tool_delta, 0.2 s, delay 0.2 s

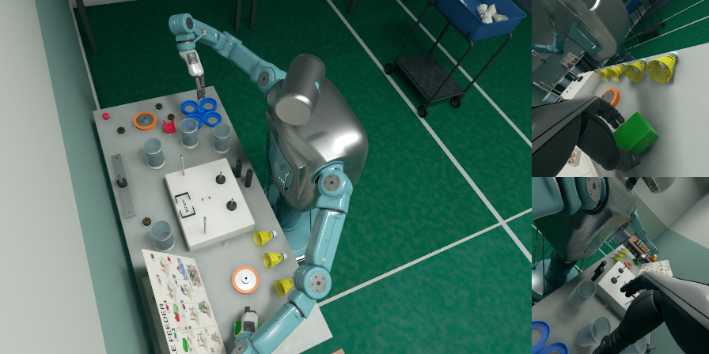R -130 1029 1018, -1 100 0, 41 0 -91, 96, tips 15 -12 123, 21 106 124, 4 106 125. L 116 1291 186, 0 100 0, -4 0 -100, 56, tips 15 -11 124, 21 -83 126, 4 -83 125. Base. Camera 1330, 11 85 52, 99 -13 0

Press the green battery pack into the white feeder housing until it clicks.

R500500500 L500500514500500500485t500492500i500509500m500509500 B500500500
